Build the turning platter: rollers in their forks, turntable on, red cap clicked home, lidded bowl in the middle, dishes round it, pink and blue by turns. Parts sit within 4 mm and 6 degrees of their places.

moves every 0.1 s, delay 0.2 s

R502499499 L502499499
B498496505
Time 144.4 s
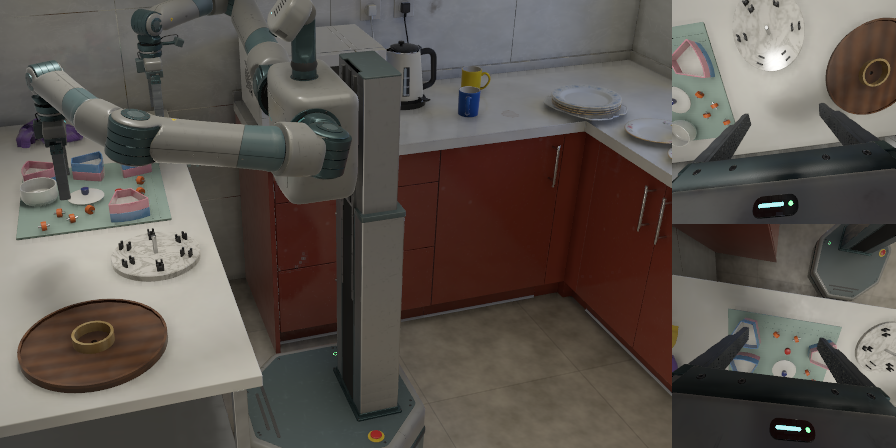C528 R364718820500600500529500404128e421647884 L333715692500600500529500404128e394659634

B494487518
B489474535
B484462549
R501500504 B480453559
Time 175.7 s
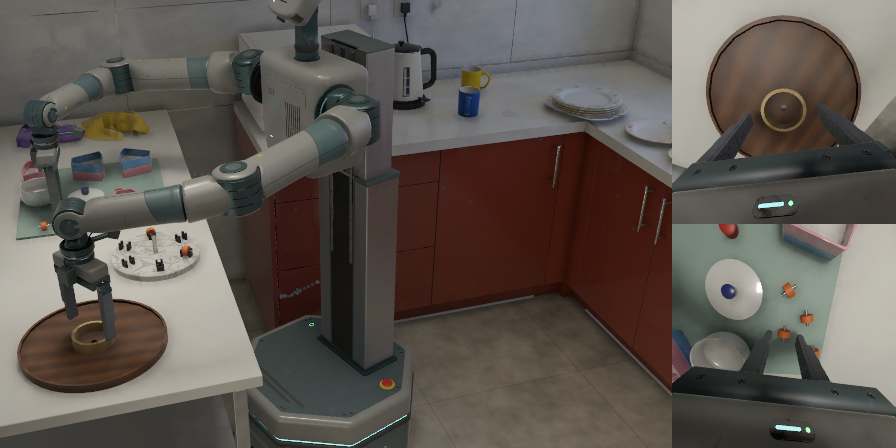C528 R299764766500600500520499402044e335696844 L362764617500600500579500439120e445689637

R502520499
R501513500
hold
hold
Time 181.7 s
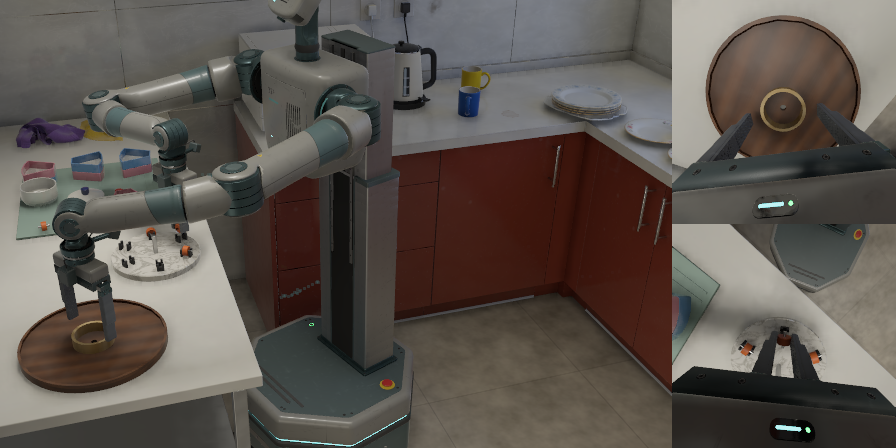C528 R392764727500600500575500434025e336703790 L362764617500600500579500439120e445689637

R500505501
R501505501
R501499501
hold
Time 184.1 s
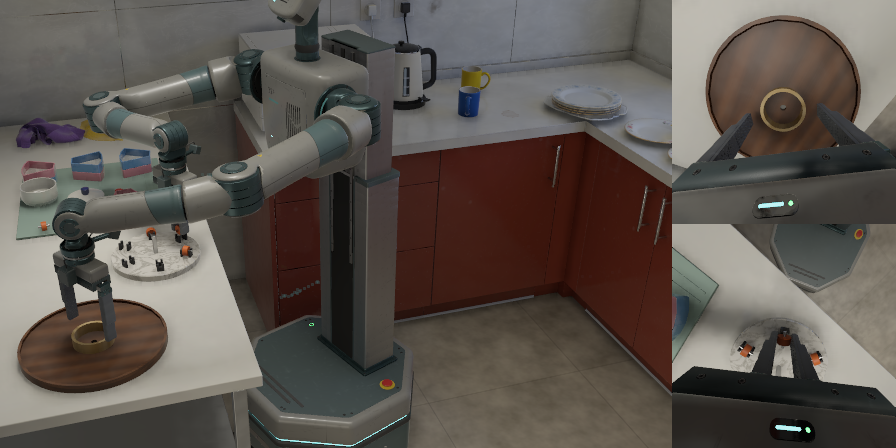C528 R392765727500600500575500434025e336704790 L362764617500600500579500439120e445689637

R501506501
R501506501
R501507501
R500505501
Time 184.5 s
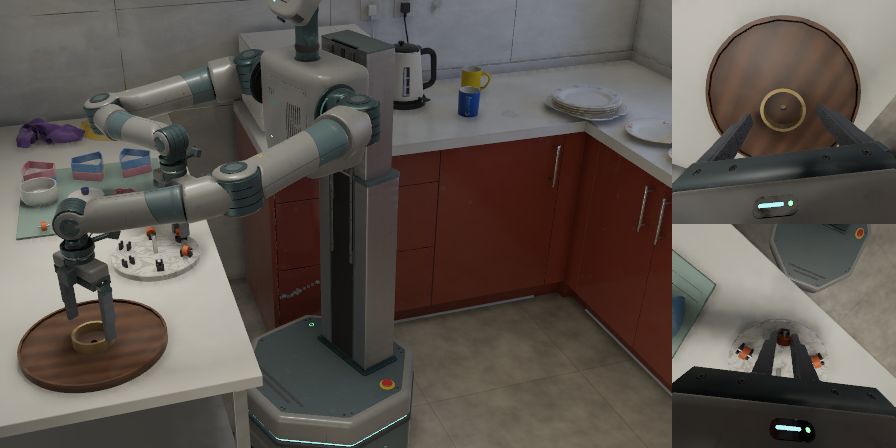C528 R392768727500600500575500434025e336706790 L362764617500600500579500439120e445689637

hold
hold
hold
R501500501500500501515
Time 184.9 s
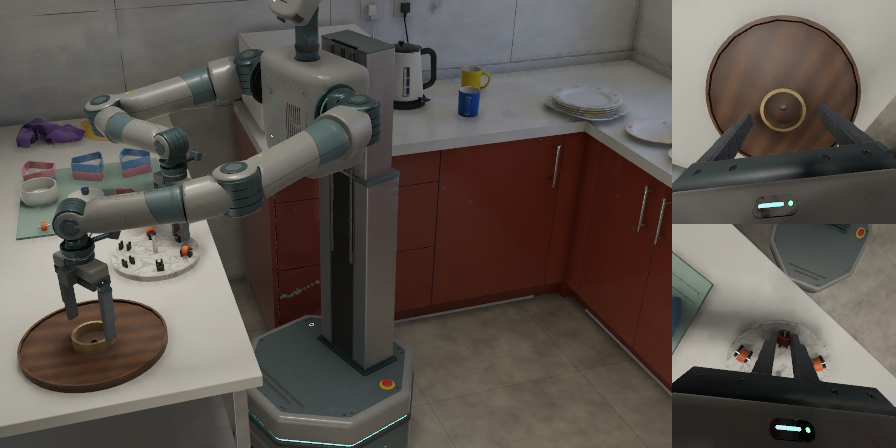C528 R392770727500600500575500434025e336707791 L362764617500600500579500439120e445689637

hold
hold
hold
R500492500
R500480500
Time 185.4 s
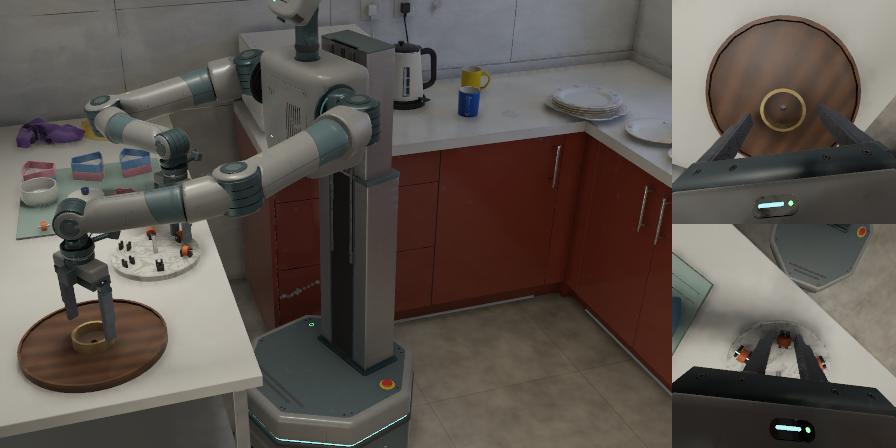C528 R392770727499600500575500433040e336707790 L362764617500600500579500439120e445689637

R491471504500501500500
R476468510500502500500
R460474516500504500504
R448482520500506499500
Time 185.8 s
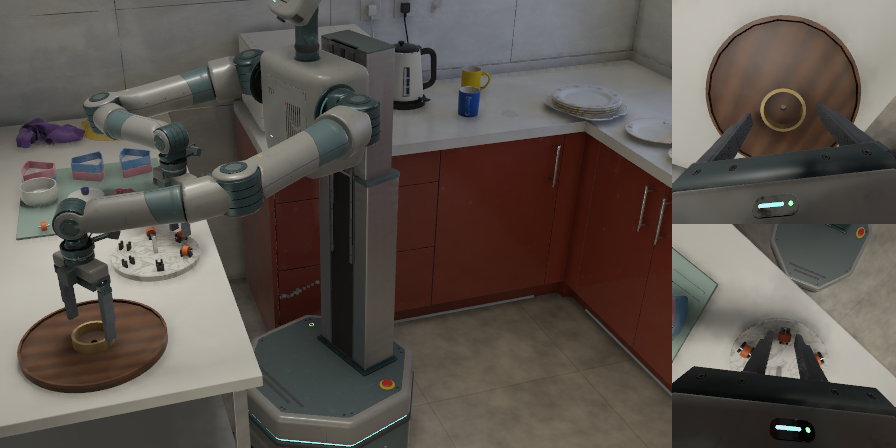C528 R391765728499600500575500433040e336704790 L362764617500600500579500439120e445689637

R442490523500508499500
R440494523500508500500
R440495523500508501500
R440495523500508501500
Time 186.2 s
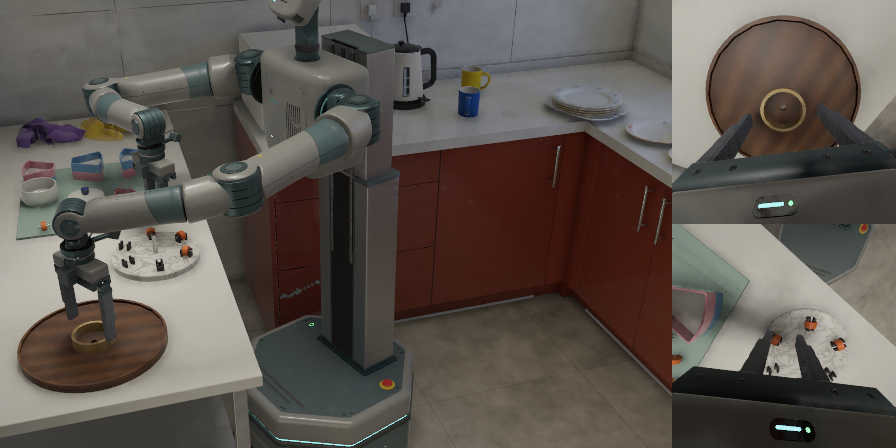C528 R375758733500600500570500429044e332698806 L362764617500600500579500439120e445689637

R440495523500508501500
R440496523500508501500
R440498523500508501500
R440500523500508501500e503494528
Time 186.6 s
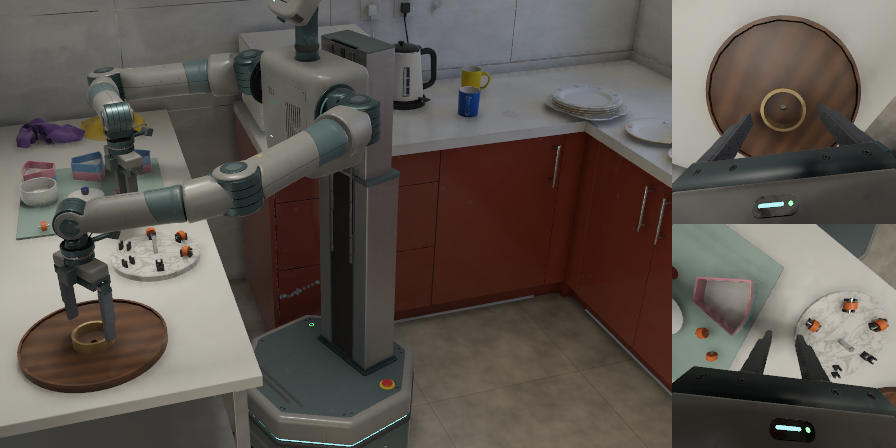C528 R354757741500600500563500423044e331696823 L362764617500600500579500439120e445689637

R440503523500507501500
R440505522500507501500
R443508521500507501500
R447511520500507501500
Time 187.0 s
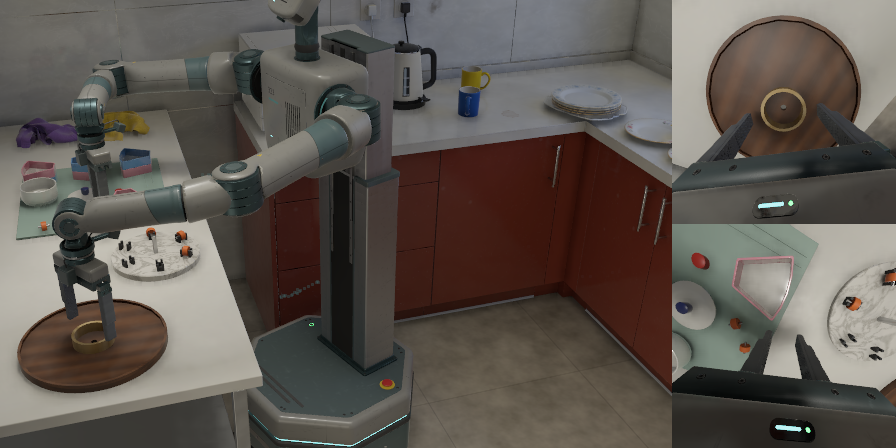C528 R336757748500600500557500418044e332694834 L362764617500600500579500439120e445689637

R458514516500506501500
R472516511500504501500
R485513506
R494508502
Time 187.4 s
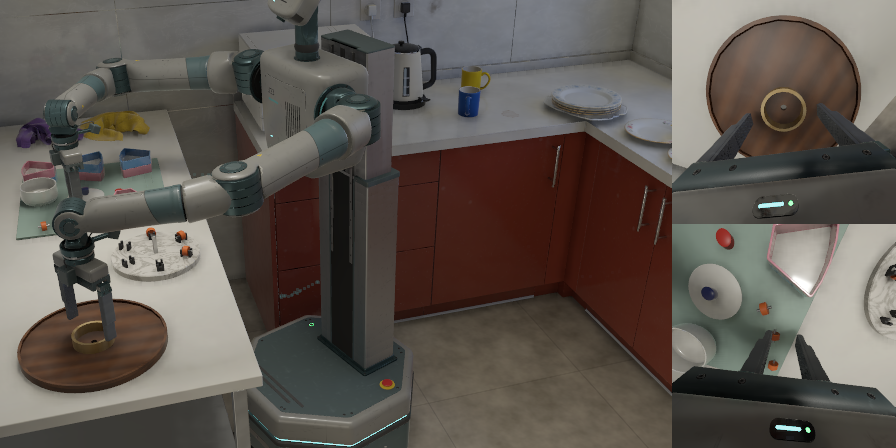C528 R316760755500600500550500413044e333695839 L362764617500600500579500439120e445689637

hold
hold
hold
hold
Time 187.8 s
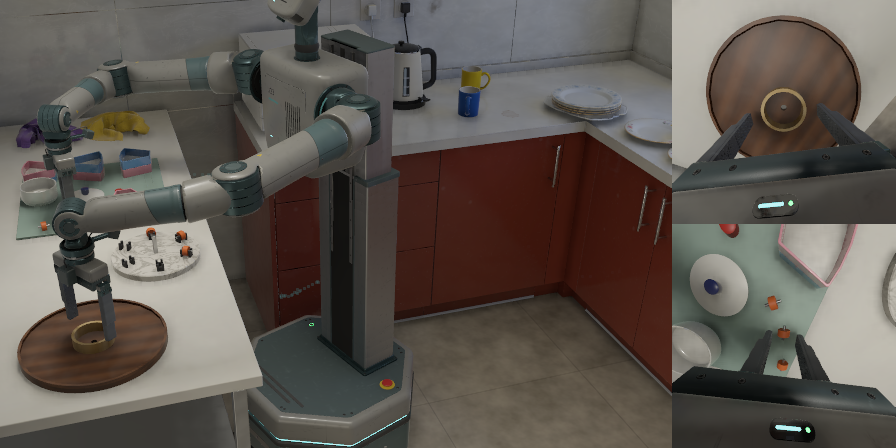C528 R310764757500600500547500412044e334696840 L362764617500600500579500439120e445689637

hold
R502498500
R503498499
hold
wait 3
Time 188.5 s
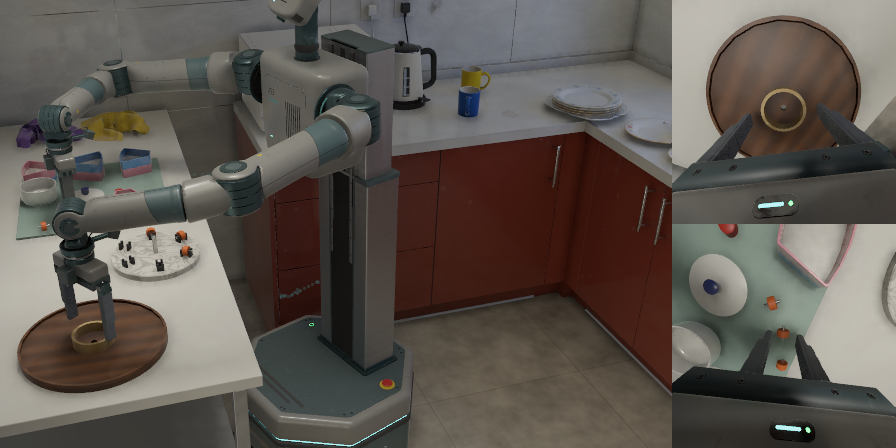C528 R310764757500600500547500412044e334696839 L362764617500600500579500439120e445689637

R501509501
R501519502500500499500
R501524502
R501520501
R501513500
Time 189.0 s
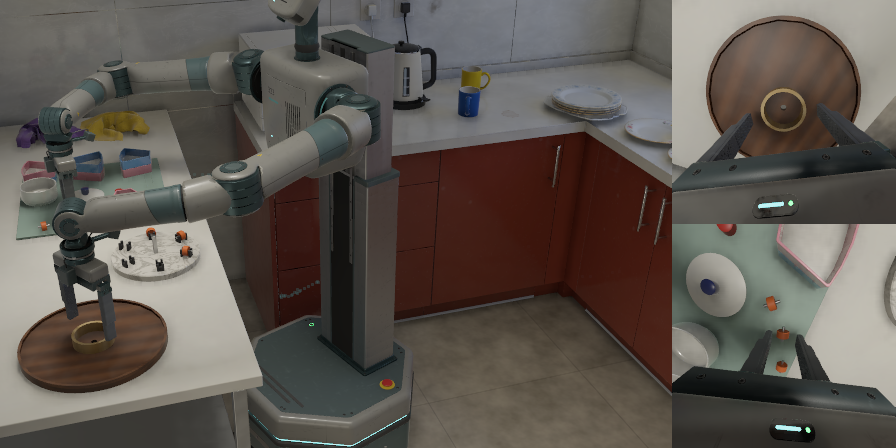C528 R310767757500600500547500412044e334698839 L362764617500600500579500439120e445689637

hold
hold
R501499500500499501460
R501499500500499500460
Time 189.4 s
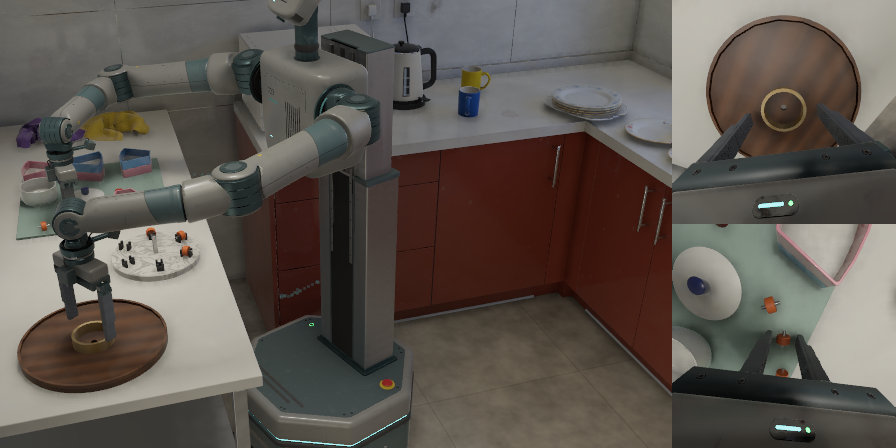C528 R310773757501600500547499412044e334700839 L362764617500600500579500439120e445689637

R501499500500500500460
R501498500500500500490
R501498500500500500490
R501498500500500500490
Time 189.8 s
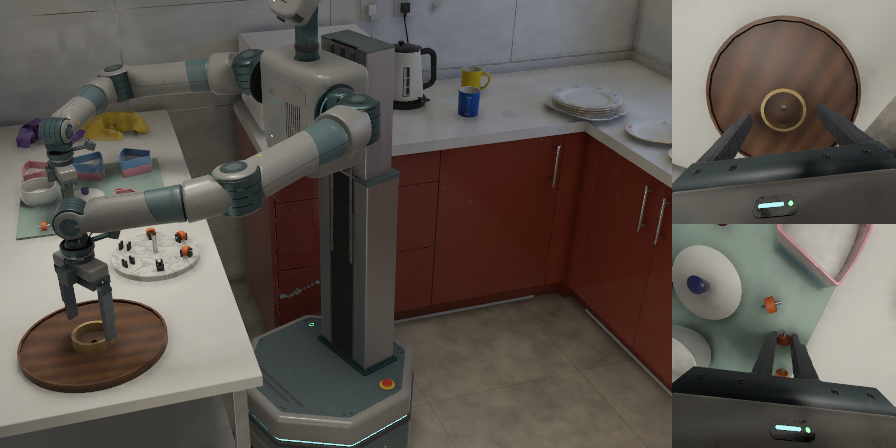C528 R310773757500600500548500412025e334700839 L362764617500600500579500439120e445689637

hold
hold
R502499500
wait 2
R505488496
R510478490500499501500
R521473476500496501500
R532476464501494500500
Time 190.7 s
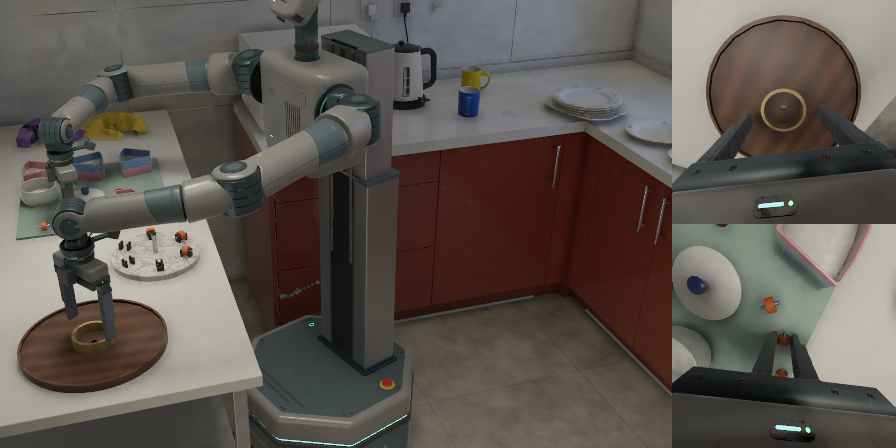C528 R311772757501600500548499412025e334700839 L362764617500600500579500439120e445689637

R541481454501492500500e493494457
R544484450500492500500
R545486450500492500500
R545487450500492500500
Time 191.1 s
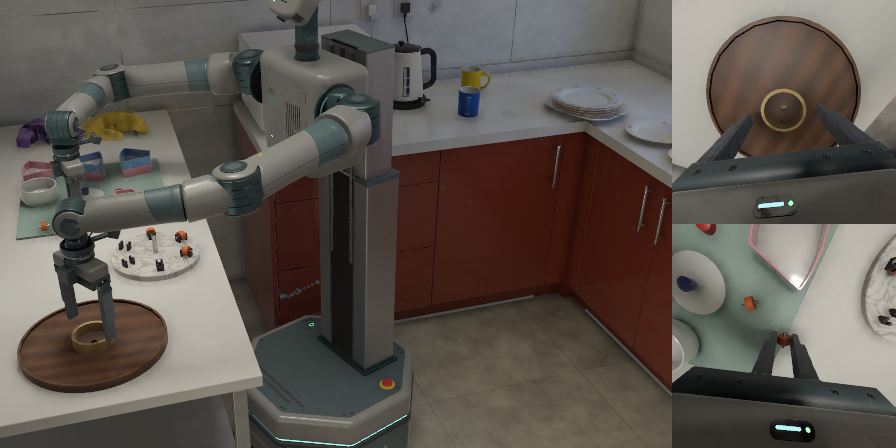C528 R320764747500600500553500415025e332698831 L362764617500600500579500439120e445689637

R544488450500492500500
R544490450499491500500
R545492450499491500500
R545494449499492500500
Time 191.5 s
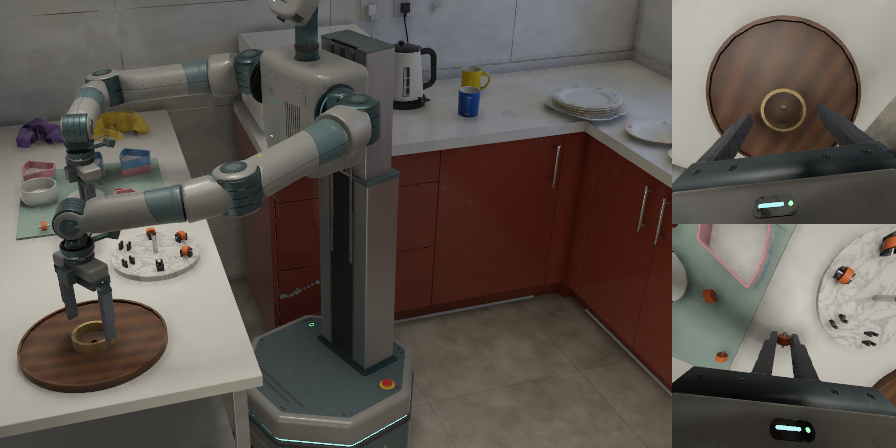C528 R335760729500600501561501421025e331696814 L362764617500600500579500439120e445689637

R545495449500492500500
R544497450500492500500
R542501453499492500500
R538506458499493500500
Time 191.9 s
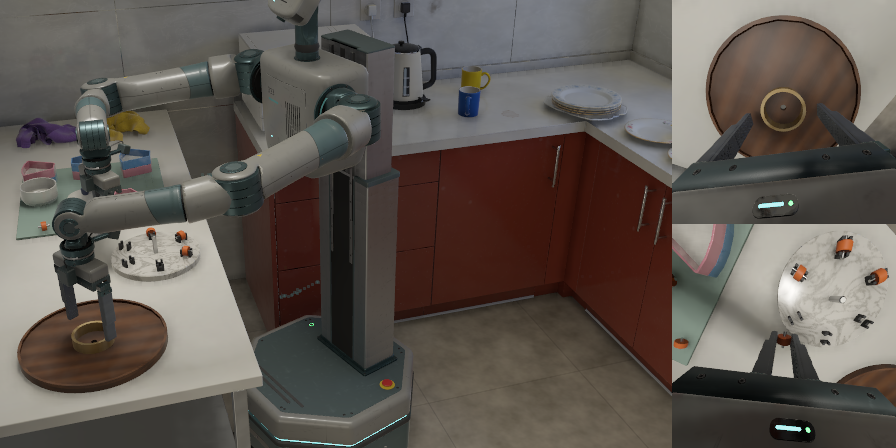C528 R350758712500600500569500427025e334696795 L362764617500600500579500439120e445689637

R527513471
R515516484
R506513495
hold
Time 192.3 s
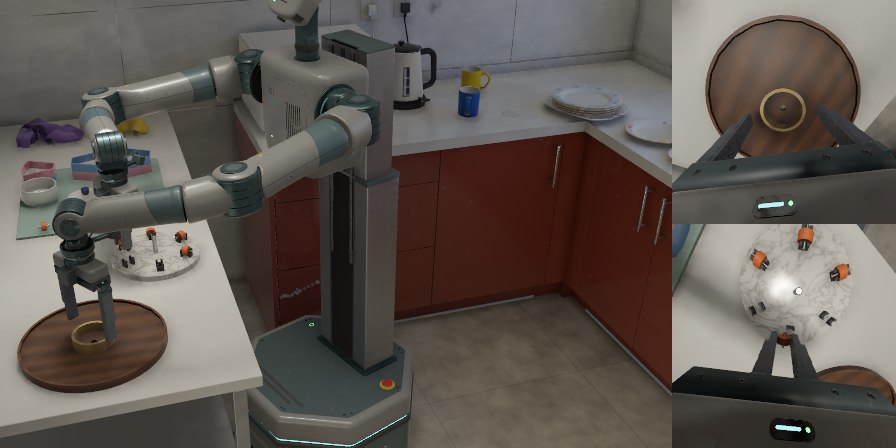C528 R362759698500600500574500433025e339698778 L362764617500600500579500439120e445689637

hold
hold
hold
hold
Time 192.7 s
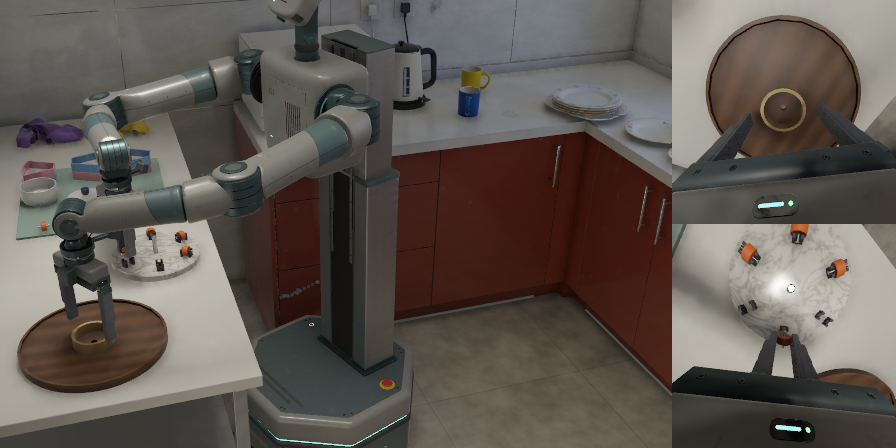C528 R364763695500600500575500433025e340700777 L362764617500600500579500439120e445689637

hold
R499499502
hold
hold
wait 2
